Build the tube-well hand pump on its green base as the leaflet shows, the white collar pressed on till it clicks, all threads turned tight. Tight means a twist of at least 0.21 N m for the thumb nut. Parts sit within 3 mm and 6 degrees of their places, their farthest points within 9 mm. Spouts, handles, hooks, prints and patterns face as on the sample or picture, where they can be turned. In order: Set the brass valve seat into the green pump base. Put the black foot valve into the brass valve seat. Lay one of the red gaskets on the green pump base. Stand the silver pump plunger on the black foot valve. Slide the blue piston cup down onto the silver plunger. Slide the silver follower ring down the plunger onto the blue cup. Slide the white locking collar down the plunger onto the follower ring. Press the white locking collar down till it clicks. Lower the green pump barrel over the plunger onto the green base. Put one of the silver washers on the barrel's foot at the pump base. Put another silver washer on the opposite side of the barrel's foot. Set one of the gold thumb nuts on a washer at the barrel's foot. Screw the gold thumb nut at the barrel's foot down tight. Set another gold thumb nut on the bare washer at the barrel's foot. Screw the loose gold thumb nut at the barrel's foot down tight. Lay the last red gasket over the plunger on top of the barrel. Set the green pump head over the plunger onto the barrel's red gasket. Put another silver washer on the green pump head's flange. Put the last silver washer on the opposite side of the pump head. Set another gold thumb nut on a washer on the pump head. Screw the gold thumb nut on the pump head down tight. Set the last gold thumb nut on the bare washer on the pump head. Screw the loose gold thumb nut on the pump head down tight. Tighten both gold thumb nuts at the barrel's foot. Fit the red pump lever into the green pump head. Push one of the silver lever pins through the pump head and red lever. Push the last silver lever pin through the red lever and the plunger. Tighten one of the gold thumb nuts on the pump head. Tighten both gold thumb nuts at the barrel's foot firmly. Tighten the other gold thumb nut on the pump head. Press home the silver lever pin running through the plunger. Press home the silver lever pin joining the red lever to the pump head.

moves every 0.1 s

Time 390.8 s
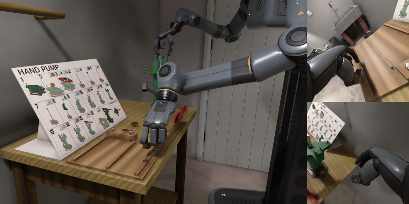C515 R510513551501599484400501500039t517519623i526574625m506574625r487540566e612485603 L501573402500600501533499594010t517472607i526435609m506456575r487460567e590500393

hold
hold
hold
L500505500
L500511500
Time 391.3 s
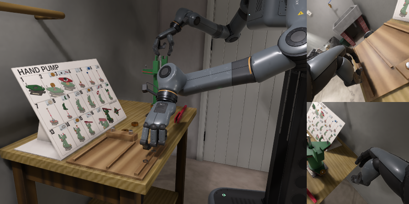C515 R510513551501599484400501500039t517519623i526574625m506574625r487540566e612485603 L501575402500600501533499594010t517472607i526435609m506456575r487460567e590501393

L500513501
L500510501
L501506500
hold
hold
